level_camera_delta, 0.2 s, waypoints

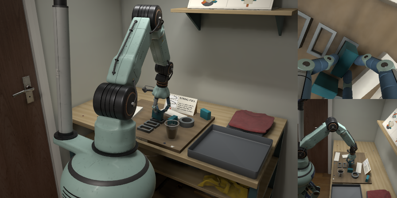R 44 607 1342, -11 99 8, 57 0 82, 29, tips 0 -26 147, 18 11 145, -18 11 145. Base. Camera 1489, -1 37 93, 100 2 0

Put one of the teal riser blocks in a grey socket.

R501507499493500490485t500505499i500496499m500497500 B500500500
